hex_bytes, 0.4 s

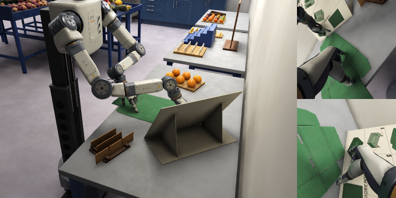R 207 733 1060, -8 97 -21, 99 9 7, 73, tips 15 -13 123, 14 108 121, 6 44 75, -10 40 66, -22 39 60. L -80 761 1217, 8 99 11, -75 -1 66, 67, tips 11 7 123, 15 -106 123, 6 -44 74, -10 -40 66, -22 -39 60. Base. Camera 1624, 2 50 87, 100 -4 0

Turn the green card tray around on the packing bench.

8008008008008008003ED80080080081A77683F8008008008008008008008008008008008008008008004E38128027FA7F97EE7F4800800800800800800800800800800800800
